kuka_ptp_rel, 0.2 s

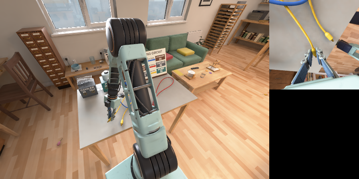R joints 11 34 7 120 18 36 -135, 413 38 54, -11 26 -96, -91 -41 0, 16. Torso joints 362. Base. Camera -9 92 703, 62 -38 -69, -52 -85 0

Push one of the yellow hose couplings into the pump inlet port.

PTP_REL {A1 -2.81, A2 -1.94, A3 0.01, A4 1.78, A5 3.44, A6 -2.33, A7 7.59}
GRIP(0.0)
